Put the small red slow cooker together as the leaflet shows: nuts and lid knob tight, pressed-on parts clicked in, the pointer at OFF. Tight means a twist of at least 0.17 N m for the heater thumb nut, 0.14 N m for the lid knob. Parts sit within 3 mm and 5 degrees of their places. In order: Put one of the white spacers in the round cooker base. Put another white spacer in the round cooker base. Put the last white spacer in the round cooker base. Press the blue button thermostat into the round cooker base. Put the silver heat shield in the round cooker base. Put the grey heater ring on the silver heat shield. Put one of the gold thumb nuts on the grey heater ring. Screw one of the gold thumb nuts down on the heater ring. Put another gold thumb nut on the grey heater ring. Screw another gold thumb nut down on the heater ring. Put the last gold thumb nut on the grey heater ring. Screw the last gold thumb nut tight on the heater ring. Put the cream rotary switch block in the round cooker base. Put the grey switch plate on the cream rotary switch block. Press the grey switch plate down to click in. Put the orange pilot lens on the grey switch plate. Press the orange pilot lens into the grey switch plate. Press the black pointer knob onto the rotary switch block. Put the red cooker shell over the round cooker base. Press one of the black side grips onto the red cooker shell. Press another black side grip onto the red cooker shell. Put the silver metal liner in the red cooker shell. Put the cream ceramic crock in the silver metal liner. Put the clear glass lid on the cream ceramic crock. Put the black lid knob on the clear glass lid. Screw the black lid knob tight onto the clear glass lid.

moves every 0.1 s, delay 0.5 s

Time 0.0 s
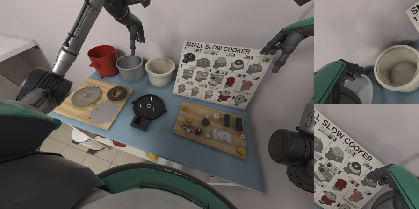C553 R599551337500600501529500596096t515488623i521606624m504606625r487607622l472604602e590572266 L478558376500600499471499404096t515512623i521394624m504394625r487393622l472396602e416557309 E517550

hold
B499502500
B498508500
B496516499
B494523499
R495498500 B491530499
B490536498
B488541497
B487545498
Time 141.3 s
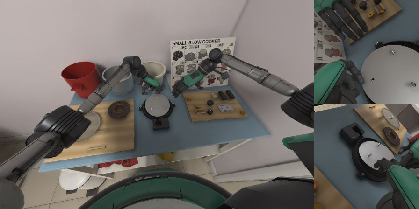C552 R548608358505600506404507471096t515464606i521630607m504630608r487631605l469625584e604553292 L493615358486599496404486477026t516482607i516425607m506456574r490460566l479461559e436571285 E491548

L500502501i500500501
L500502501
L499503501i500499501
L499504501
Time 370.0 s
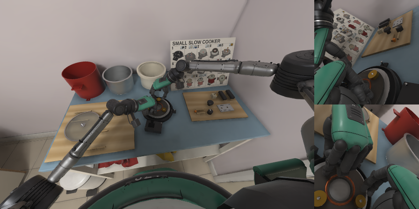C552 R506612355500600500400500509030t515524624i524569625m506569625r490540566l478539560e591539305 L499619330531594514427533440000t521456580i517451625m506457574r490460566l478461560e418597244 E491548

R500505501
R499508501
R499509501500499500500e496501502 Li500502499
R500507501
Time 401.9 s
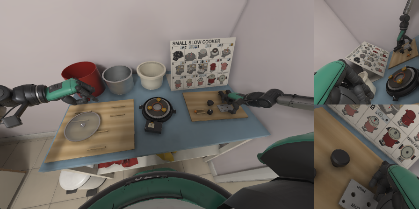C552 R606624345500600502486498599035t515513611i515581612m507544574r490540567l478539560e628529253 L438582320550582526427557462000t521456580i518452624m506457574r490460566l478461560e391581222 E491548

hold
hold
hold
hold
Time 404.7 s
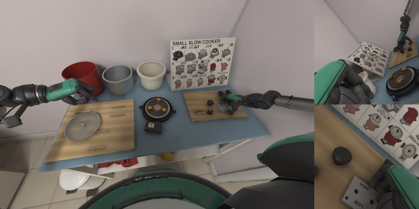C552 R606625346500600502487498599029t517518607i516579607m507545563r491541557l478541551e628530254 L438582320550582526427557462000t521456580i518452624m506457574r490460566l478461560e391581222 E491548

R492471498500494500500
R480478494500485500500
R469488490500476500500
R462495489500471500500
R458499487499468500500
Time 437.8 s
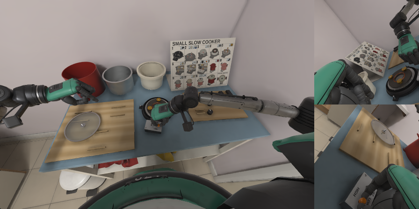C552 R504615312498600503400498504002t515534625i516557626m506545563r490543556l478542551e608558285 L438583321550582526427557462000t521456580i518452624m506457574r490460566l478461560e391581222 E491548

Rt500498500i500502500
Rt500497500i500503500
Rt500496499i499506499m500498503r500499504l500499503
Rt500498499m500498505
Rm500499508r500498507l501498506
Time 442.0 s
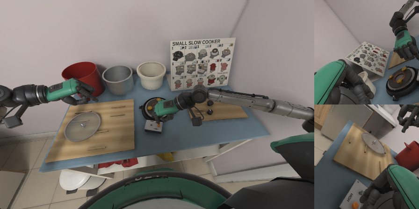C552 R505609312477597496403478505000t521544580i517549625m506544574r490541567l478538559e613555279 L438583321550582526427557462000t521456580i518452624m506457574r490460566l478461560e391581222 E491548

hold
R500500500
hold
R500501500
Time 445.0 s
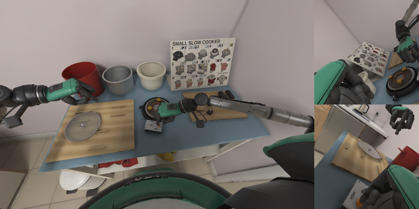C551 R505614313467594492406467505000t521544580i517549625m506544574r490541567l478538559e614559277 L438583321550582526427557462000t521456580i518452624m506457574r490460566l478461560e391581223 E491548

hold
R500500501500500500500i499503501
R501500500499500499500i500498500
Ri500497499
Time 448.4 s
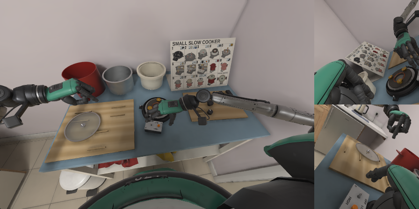C552 R505609313467594492406467505096t515490623i524603625m506605625r490541567l478539559e615556276 L438583321550582526427557462000t521456580i518452624m506457574r490460566l478461560e391581222 E491548

R537500512498517495500t500510500i500489500m500488500
R536500512498517495500t500501500i500499500m500499500r500500499
R536500513498517495500i500499500m500499500
R537500512498517495500t500502500i500497500m500496500
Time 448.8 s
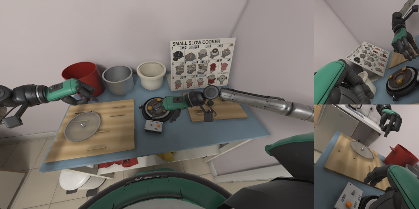C552 R514604316469595495406471518066t515507625i523588626m506589625r490541567l478539559e621548270 L438583321550582526427557462000t521456580i518452624m506457574r490460566l478461560e391581222 E491548

R537500512498517495500t500503499i500497499m500497499
R537500512498517495500t500500499i500499500m500499500
R537500513498517494500t500501500i500499500m500499500
R537500513498517494500t500505500i500497500m500497500
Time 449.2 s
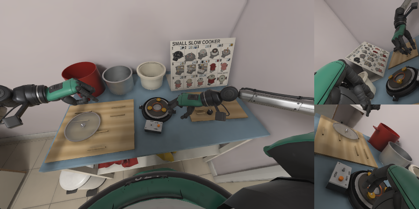C552 R530603321475597500412478542048t515516625i523578626m506579625r490541566l478539559e626538261 L438583321550582526427557462000t521456580i518452624m506457574r490460566l478461560e391581222 E491548

R537500513498517495500t500503500i500498500m500498500
R537500513498517495500t500501500i501500500
R536500513498517495500i500501500e501494490
R537499513499517495500
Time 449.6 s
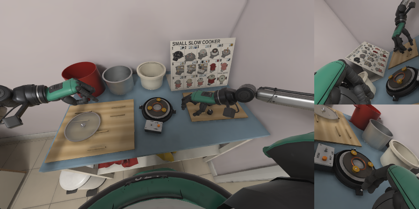C552 R546603326482598502425485564045t515516624i523576625m506577625r490541566l478539559e628529254 L438583321550582526427557462000t521456580i518452624m506457574r490460566l478461560e391581222 E491548

R536499512499517495500
R534500511498516495500
R527500510498513496500
R519500507499509497500
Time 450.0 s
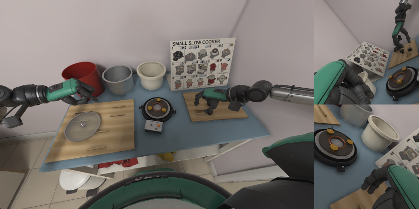C552 R563603332490599502443493582040t515520624i524574625m506574625r490541566l478539559e628525249 L438583321550582526427557462000t521456580i518452624m506457574r490460566l478461560e391581222 E491548

R511500504500505498500
hold
R501499500500500499500
hold
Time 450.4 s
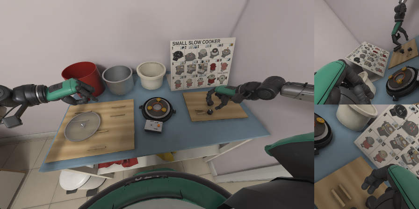C552 R578603337497600501464498593040t515519625i523575625m506574625r490541566l478539559e628523247 L438582321550582526427557462000t521456580i518452624m506457574r490460566l478461560e391581222 E491548

R499500500t500502500i500499500m500499500
R497508498t500503500
R494519495t500501500
R493529494t500502500i500499500m500499500
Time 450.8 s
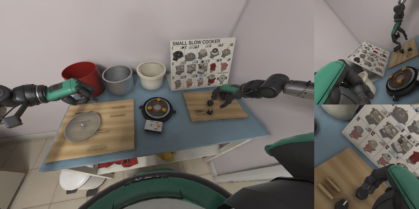C552 R582603338499600501470499595040t515519625i523575625m506574625r490541566l478539559e628523247 L438582320550582526427557462000t521456580i518452624m506457574r490460566l478461560e391581222 E491548

R493533495t500500499i500499500m500499500
R496530497t500500499i500499500
R498524499t500499500
R500514500
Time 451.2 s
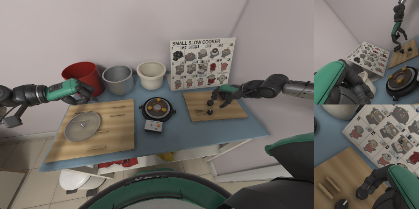C552 R582605338500600501470499595037t515521625i523574625m506574625r490541566l478539559e628524248 L438582321550582526427557462000t521456580i518452624m506457574r490460566l478461560e391581222 E491548

R500505499
hold
hold
Rt500501500i500499500m500499500
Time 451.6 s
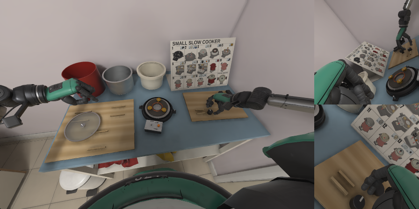C552 R579619336500600501470499595036t515522624i523573625m506573625r490541566l478539559e628529252 L438582320550582526427557462000t521456580i518452624m506457574r490460566l478461560e391581222 E491548

Rt500505500i500495500m500495500
hold
Rt500504500i500495500m500495500
Rt500504500i500495500m500495500
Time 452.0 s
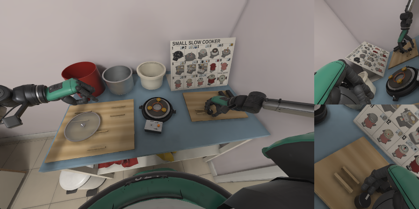C552 R579621336500600501470499595037t515521624i523573625m506573625r490541566l478539559e628530253 L438582321550582526427557462000t521456580i518452624m506457574r490460566l478461560e391581222 E491548

Rt500504500i500495500m500495500
Rt500504500i500495500m500495500
Rt500502499i500499499m500499499
Rt501516496i499494498m500494497r500500498l501500499
Rt503528490i498488496m500489495r500500497l501500497
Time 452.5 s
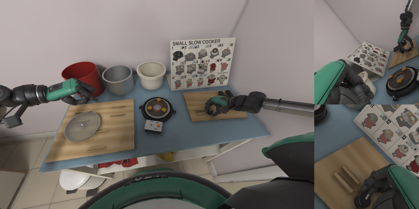C552 R579621336500600501470499595026t515526624i523567625m506567625r490541566l478539559e628530253 L438582320550582526427557462000t521456580i518452624m506457574r490460566l478461560e391581222 E491548

Rt503533486i498484494m499485493r500500497
Rt503531487r500500497l501500497
Ri497482494m499483493r500500497
Rl501501498
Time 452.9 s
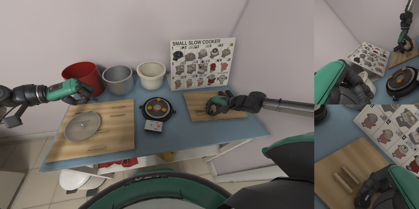C552 R579621336500600501470499595022t515527624i524564625m506564625r490541566l478539559e628530253 L438582320550582526427557462000t521456580i518452624m506457574r490460566l478461560e391581222 E491548

Rm500484493r500500497l500500498
hold
R497492501t503531487r500501497l500500498
R494482501
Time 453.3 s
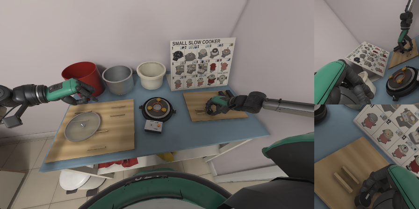C552 R579621336500600501470499595018t515531624i524564625m505564625r490540562l479539556e628530253 L438582320550582526427557462000t521456580i518452624m506457574r490460566l478461560e391581222 E491548

R486481502500501500500
R477490503500502500500r500501499l500501499
R472496504500502500500
R472498504500502500500
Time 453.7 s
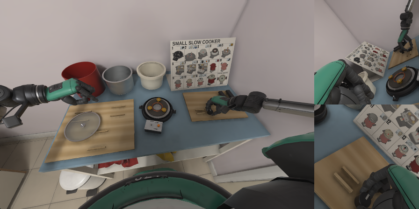C552 R579621336500600501470499595018t515530624i524564625m506563625r490540559l479539554e628530252 L438582320550582526427557462000t521456580i518452624m506457574r490460566l478461560e391581222 E491548

R472497503500502500500r499501499l500501499
R472497502500502500500
R472497502
R471497502500502500500
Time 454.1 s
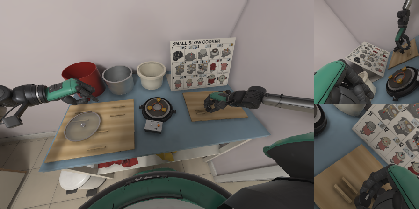C552 R572615337500600501472499596018t515530624i524564625m506563625r490542557l478540552e627532255 L438582321550582526427557462000t521456580i518452624m506457574r490460566l478461560e391581223 E491548

R464497501500503500500
R453496499500503500500e483526530
R447495496500503500500e478528534
R446494492501503500500
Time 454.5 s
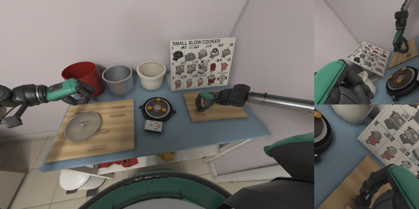C552 R560614338500600501475499597018t515530624i524564625m506563625r490542556l478542551e625539262 L438582320550582526427557462000t521456580i518452624m506457574r490460566l478461560e391581222 E491548

R448496486500504500500
R450495482500504500500
R458495481500503500500
R469496482500502500500
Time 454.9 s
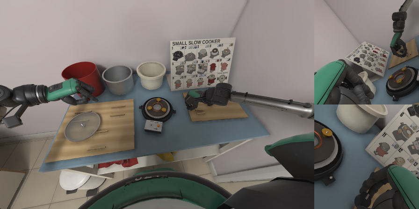C552 R542613339500600500478500598018t515530624i524564625m506563625r490543556l478542551e618550274 L438583321550582526427557462000t521456580i518452624m506457574r490460566l478461560e391581222 E491548

R475497483500502500500e479512513
R477498483e478511512
R472497477500502500500e472515513
R465496469500503500500e462519515
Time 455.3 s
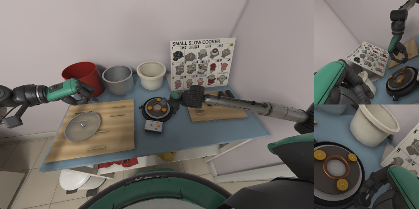C552 R520611332500600500484500599018t515530624i524564625m506563625r490543556l478542551e605562285 L438583321550582526427557462000t521456580i518452624m506457574r490460566l478461560e391581222 E491548

R466496470500503500500
R474497477
R486499487500501500500
R496499495
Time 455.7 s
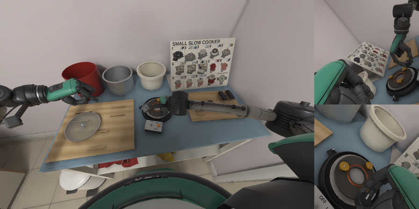C552 R509610325500600501487499599018t515530624i524564625m506563625r490543556l478542551e595568291 L438583321550582526427557462000t521456580i518452624m506457574r490460566l478461560e391581222 E491548

hold
hold
hold
R500502500
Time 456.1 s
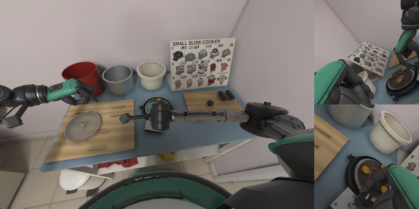C552 R496609314500600501490499599018t515530624i524564625m506563625r490543556l478542551e583574294 L438583321550582526427557462000t521456580i518452624m506457574r490460566l478461560e391581222 E491548

R500504500501499501500
R500505499
R501505499501499501500
R501506499
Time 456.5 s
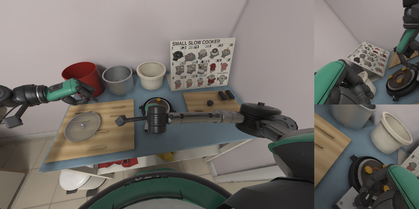C552 R495609313500600501490499600018t515530624i524564625m506563625r490543556l478542551e582574294 L438583321550582526427557462000t521456580i518452624m506457574r490460566l478461560e391581222 E491548

R500506500
R500506500
R500506500
R500506500
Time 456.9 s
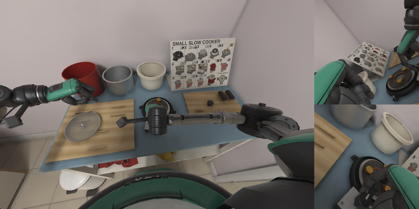C552 R495610313499600502489498599018t515530624i524564625m506563625r490543556l478542551e583575294 L438583321550582526427557462000t521456580i518452624m506457574r490460566l478461560e391581222 E491548

R500505500
R500504500
R500503500
hold
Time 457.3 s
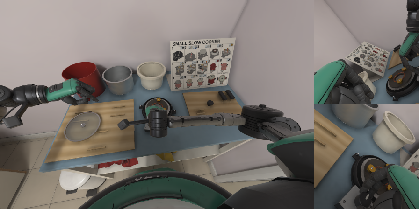C552 R496613313499600502489498599018t515530624i524564625m506563625r490543556l478542551e584575293 L438583321550582526427557462000t521456580i518452624m506457574r490460566l478461560e391581222 E491548

hold
R500500500500500500500
hold
hold
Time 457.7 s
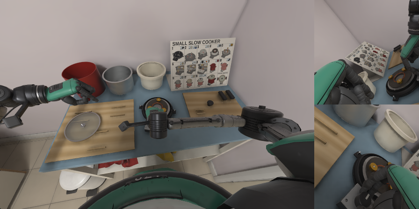C552 R495615313498600502489497599018t515530624i524564625m506563625r490543556l478542551e584576292 L438583321550582526427557462000t521456580i518452624m506457574r490460566l478461560e391581222 E491548

hold
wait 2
R500501500
R500503500
R500505500
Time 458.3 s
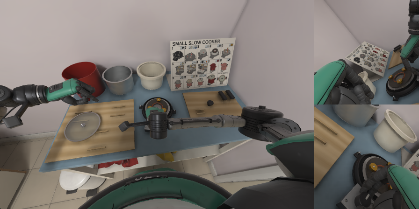C552 R495615313498600503489497599018t515530624i524564625m506563625r490543556l478542551e584576292 L438583321550582526427557462000t521456580i518452624m506457574r490460566l478461560e391581222 E491548

R500507500
R500509500
R501511499
R501512499
hold
R500500501500500500500
R500500500499500500500
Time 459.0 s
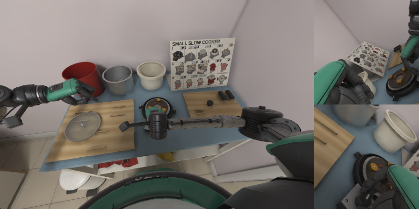C551 R495616314498600503489497599018t515530624i524563625m505563625r490543556l478542551e584576292 L438583321550582526427557462000t521456580i518452624m506457574r490460566l478461560e391581223 E491548

hold
hold
hold
hold
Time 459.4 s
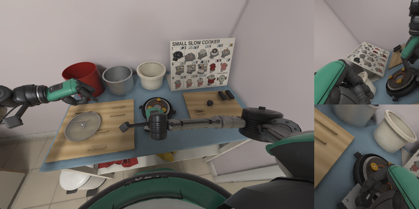C551 R495616314498600504489496599018t515530624i524563625m505563624r490543556l478542551e584576292 L438583321550582526427557462000t521456580i518452624m506457574r490460566l478461560e391581223 E491548

Li500499500
Lt500500508i499491503m500500504r500500501
Lt498508529i499472505m499498520r499502513l501502505
Lt496533542i501459503m498478541r498488541l500500526
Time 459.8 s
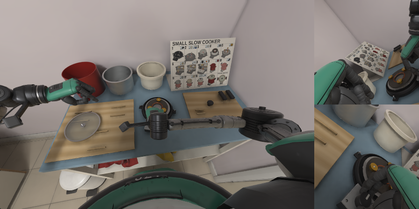C552 R495616313498600503489497599018t515530624i524563625m505563624r490543556l478542551e584576292 L438583321550582526427557462000t521456580i518452624m506457574r490460566l478461560e391581222 E491548

Lt495551533i504454497m498445544r497456553l497475546
Lt497545514i502469495m499447528r498439539l493444539
Lt498527499i503484496m500461508r499451514l494442516
Lm500483499r500474500l498463497
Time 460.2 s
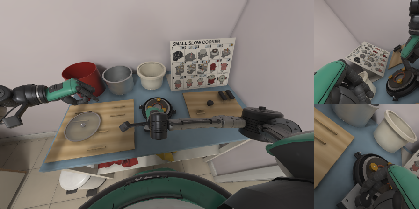C552 R495616313498600503489497599018t515530624i524563625m505563624r490543556l478542551e584576292 L438583321550582526427557462000t520456592i517441627m506457582r490461570l478462561e391581222 E491548

Lm500492499r500488498l500483493
Ll500492496
hold
R500500500 Ll500497498
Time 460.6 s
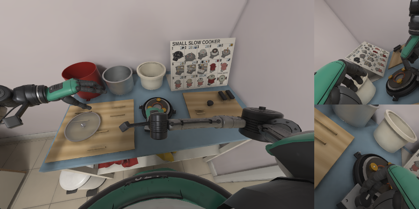C552 R495616313498600503489497599018t515530624i524563625m505563624r490543556l478542551e584576292 L438583321550582526427557462094t515508624i520396625m504401626r487405624l472413609e391581222 E491548

hold
hold
hold
R500500500
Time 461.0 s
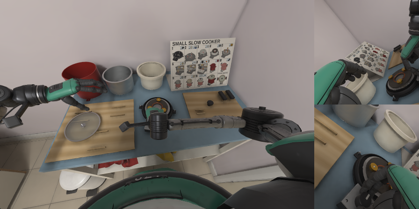C552 R495616313498600503489496599018t515530624i524563625m505563624r490543556l478542551e584576292 L438583321550582526427557462096t515512623i521394624m504394625r487394622l472397603e391581222 E491548

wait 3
Rt503526490i498487496m500488495 L499490501500498500500t500492501i500506501m500502500r500502500l499503502
R500501499t501510497i499495498m500495498 L498482503499496500500t500487501i500511501m500508500r500508500l500507504
R500501499499500499500t500499500i500501500m500501500 L496485508499491500500t500484501i500514501m500512500r500512500l500511505
R500500499t500499500i500501500 L493493512498486500500t500486500i500512500m500512500r500512500l500509503
R500500500500500500500t500499500i500501500m500502500 L492499514497483500500t500486500i500512500m500512500r500512500l500509502
